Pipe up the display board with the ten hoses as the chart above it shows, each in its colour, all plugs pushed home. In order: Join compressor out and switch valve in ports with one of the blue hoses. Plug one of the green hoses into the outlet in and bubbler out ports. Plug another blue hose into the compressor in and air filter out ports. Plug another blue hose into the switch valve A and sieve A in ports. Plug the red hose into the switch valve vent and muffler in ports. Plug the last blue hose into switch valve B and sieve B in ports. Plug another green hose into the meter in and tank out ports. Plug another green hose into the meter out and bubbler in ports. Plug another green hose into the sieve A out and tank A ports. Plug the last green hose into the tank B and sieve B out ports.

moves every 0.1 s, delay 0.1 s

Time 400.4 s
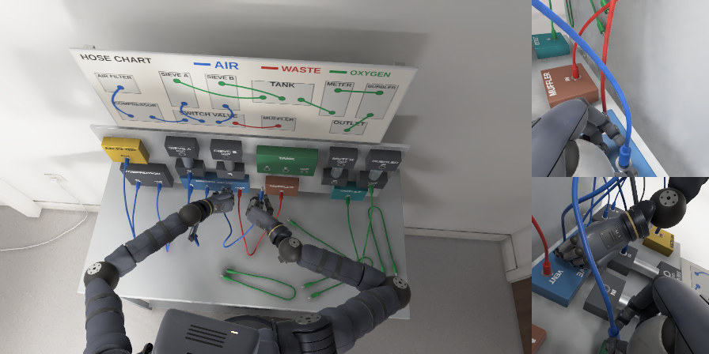C565 R499801368507528596400500507002t515534623i516556626m507545563r490543556l478542551e593789292 L463840386492563578402479506016t515475624i515432625m506456574r490460566l479460559e386789300

hold
L500500499
L501501492500498500500t500496500i500505500
L501501486501496500500
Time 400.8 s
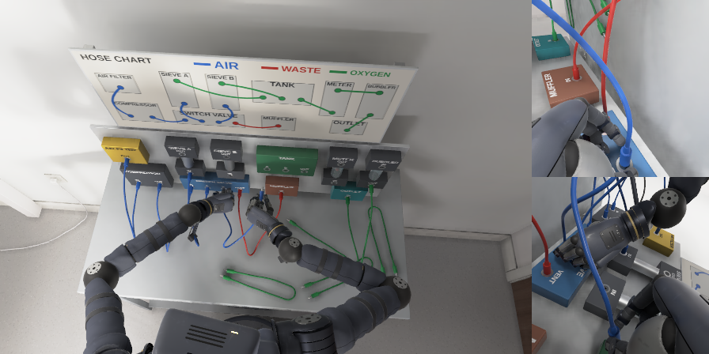C565 R499801368507528596400500507002t515534623i516556626m507545563r490543556l478542551e593789292 L463840386492563578402479507016t515475624i515432625m506456574r490460566l478461560e386788300

L501500489501496500500i500505500
L500500495t500497500i500505500
Lt500497500i500505500
Lt500497500i501505500
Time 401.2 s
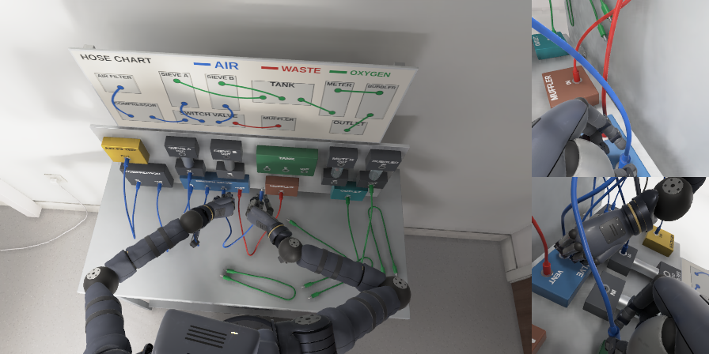C565 R499801368507528596400500507002t516533624i516556626m507545563r490543556l478542551e593789292 L463840382489562578402479502008t515470624i515439626m506456574r490460566l478461560e385792297

Lt500497500i501505500
L500499500t500497500i501505500
Lt499497500i500505500
Lt499496500i500506499
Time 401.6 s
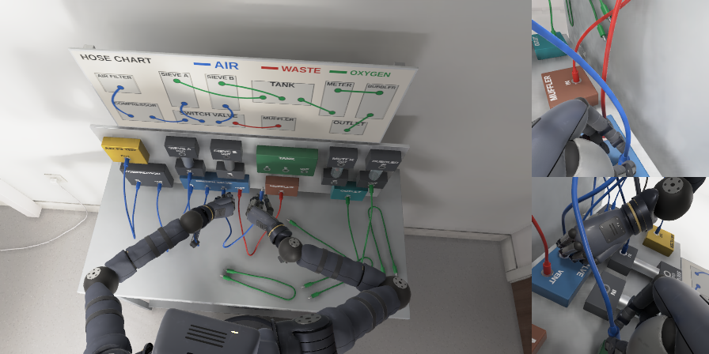C565 R499801368507528596400500507002t516533624i516556626m507545563r490543556l478542551e593789292 L463840382489562578402479502001t515466624i516444626m506456574r490460566l478461560e385792297

Lt500496500i500500499
L500500501t500495499i501507498
L499500503500501500500t502484494i504519493m500500498r500499498l501499498
L498499505500502500500t503474489i506530486m500500497r500500497
